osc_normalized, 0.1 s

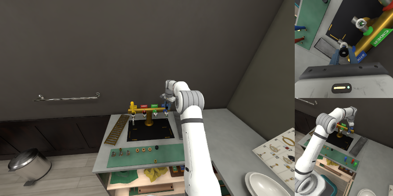R 732 79 267, 0 0 -100, 62 78 0, 28. Base. Camera 13 162 806, 84 11 -53, 13 -99 0

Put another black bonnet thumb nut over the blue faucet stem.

[0.000, 0.003, -0.044, 0.000, 0.000, 0.000, 1.00, 0.000, 0.000, 0.000]
